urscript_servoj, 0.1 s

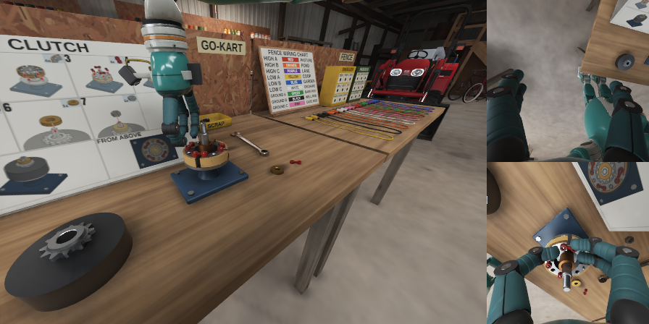R joints 86 63 -74 104 91 -85 103, 462 -202 88, -1 -1 -100, 72 -69 0, 19, tips 0 -20 130, 12 12 129, -12 21 132. L joints 131 79 -88 77 -64 115 -62, 445 355 426, 0 0 -100, 0 -100 0, 126, tips 0 75 145, 12 -74 147, -12 -74 147. Torso joints 475. Base. Head -46 30. Camera 171 -65 212, 60 -62 -50, -72 -70 0
servoj([1.5042, 1.0924, -1.2865, 1.8131, 1.5828, -1.4753, 1.8054]) # right
rq_move(216) # right
set_thumb([0.000, -0.020, 0.130]) # right
set_index([0.012, 0.012, 0.129]) # right
set_middle([-0.012, 0.021, 0.132]) # right
servoj([2.2809, 1.3866, -1.5343, 1.3354, -1.1207, 2.0004, -1.0762]) # left
rq_move(0) # left
set_thumb([0.000, 0.075, 0.145]) # left
set_index([0.012, -0.074, 0.147]) # left
set_middle([-0.012, -0.074, 0.147]) # left
set_torso([0.475])
set_base([0.000, 0.000, 0.0000])
set_head([-0.8007, 0.5187])

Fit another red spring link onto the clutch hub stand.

servoj([1.5495, 1.1507, -1.2721, 1.8477, 1.6405, -1.5096, 1.7541]) # right
rq_move(195) # right
set_thumb([0.000, -0.025, 0.130]) # right
set_index([0.012, 0.021, 0.129]) # right
set_middle([-0.012, 0.025, 0.131]) # right
servoj([2.2808, 1.3864, -1.5344, 1.3367, -1.1202, 2.0000, -1.0748]) # left
